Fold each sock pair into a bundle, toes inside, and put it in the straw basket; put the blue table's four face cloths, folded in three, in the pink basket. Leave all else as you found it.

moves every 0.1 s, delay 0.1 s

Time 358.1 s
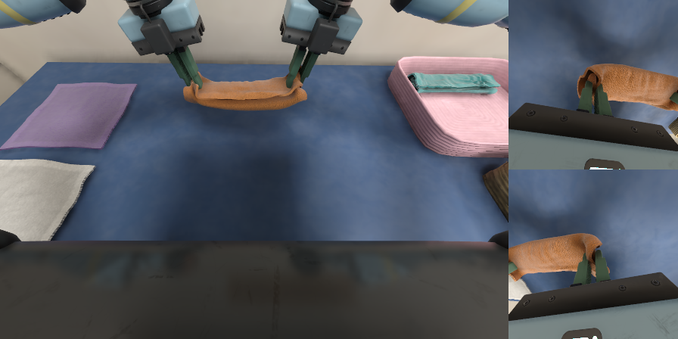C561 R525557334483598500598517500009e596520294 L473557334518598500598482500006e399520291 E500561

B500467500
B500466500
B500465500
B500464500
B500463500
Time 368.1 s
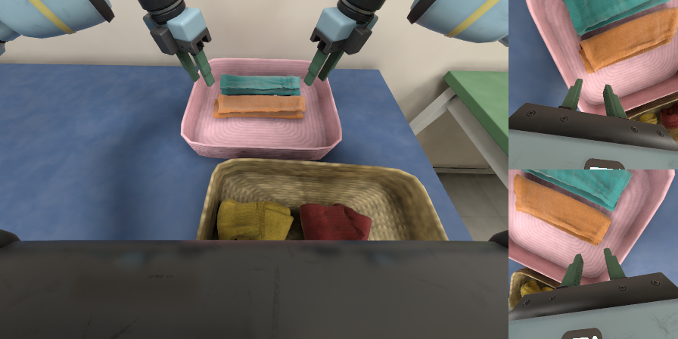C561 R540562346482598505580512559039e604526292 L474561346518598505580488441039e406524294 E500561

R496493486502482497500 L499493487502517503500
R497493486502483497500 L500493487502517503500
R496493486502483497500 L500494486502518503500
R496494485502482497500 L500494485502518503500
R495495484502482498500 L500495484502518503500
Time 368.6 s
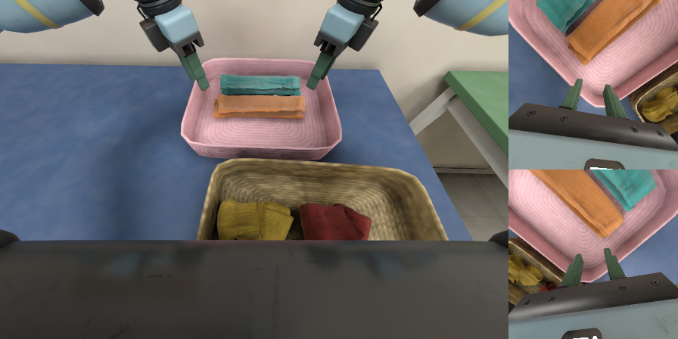C561 R538558339486599503557505582039e604523291 L473558339514599503557495418039e404522293 E500561

R495496483502482498500 L500495483502518503500e495494496
R495496482502482497500e500495499 L500496482502518503500
R495496482502482497500 L500497481501518503500
R494496481502482497500 L500497481501518502500
R494499480502483497500 L501498481502517502500
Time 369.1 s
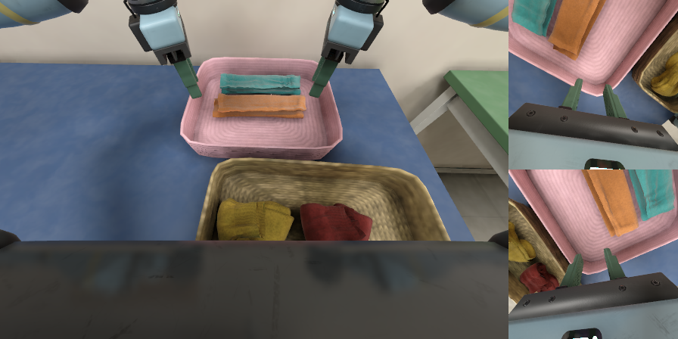C561 R535555329490599503526500597039e605521291 L473555329510599503526500403039e402519291 E500561

R493499479502483497500 L501499480502517503500
R494499480501483498500 L500499480502517503500
R496499488501489499500 L500500487501511502500
L500500496
hold
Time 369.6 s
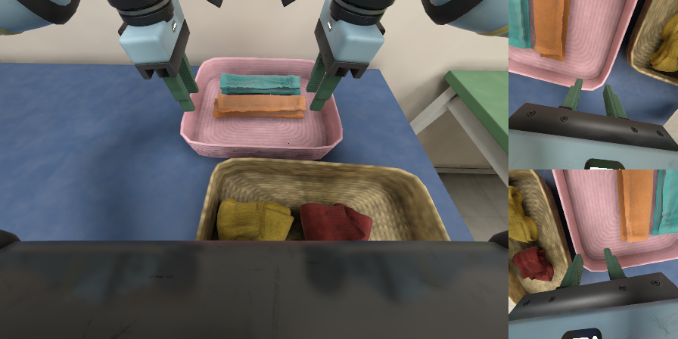C561 R532554321493600504500496600039e605521291 L473554321507600504500504400039e400519290 E500561

hold
hold
hold
B500502500
B500504500
B500506501
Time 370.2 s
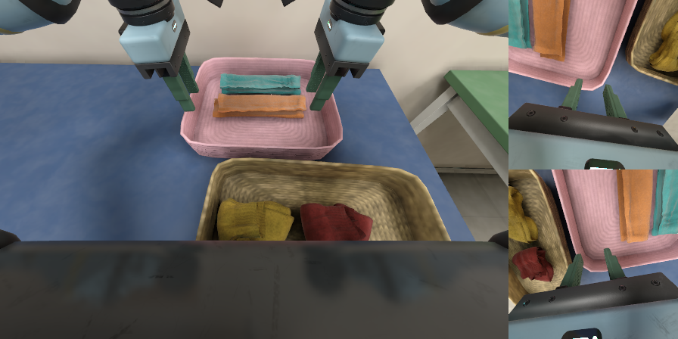C561 R532554321493600504500496600039e605521291 L473554321507600504500504400039e400519290 E500561

B500507501
B500509501
B500510501
B500512501
B500514502
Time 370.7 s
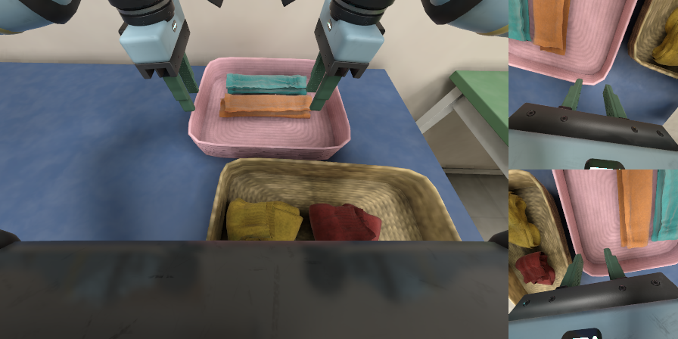C561 R532554321493600504500496600039e605521290 L473554321507600504500504400039e401519290 E500561

B500515502
B501516502
B501518502
B500519502
B500521502
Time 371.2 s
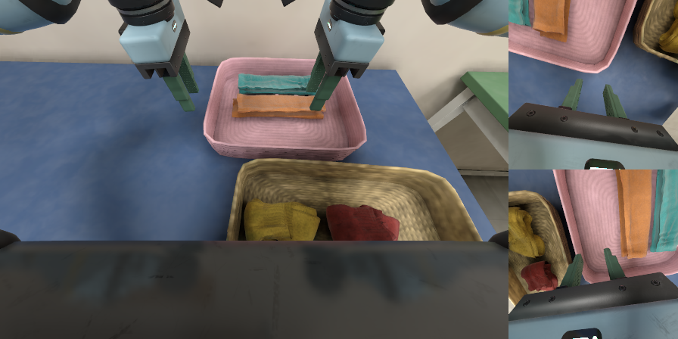C561 R532554321493600504500496600039e606521290 L473554321507600504500504400039e401519290 E500561

R500500499 B500522502
B500523503
B500525503
B501526503
B501527503
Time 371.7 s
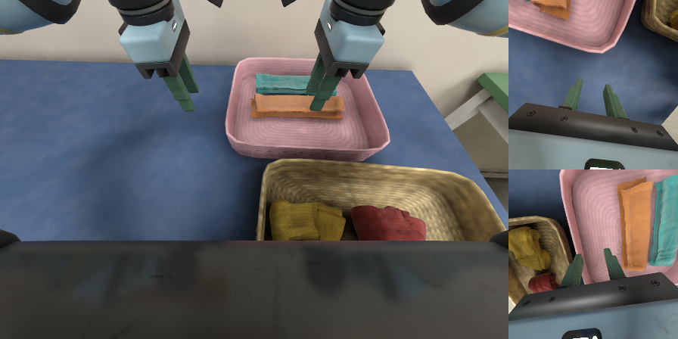C561 R532554321493600504500496600039e606521290 L473554321507600504500504400039e402519290 E500561

B500528503
B500530503
B500531503
B500532503
B500533504
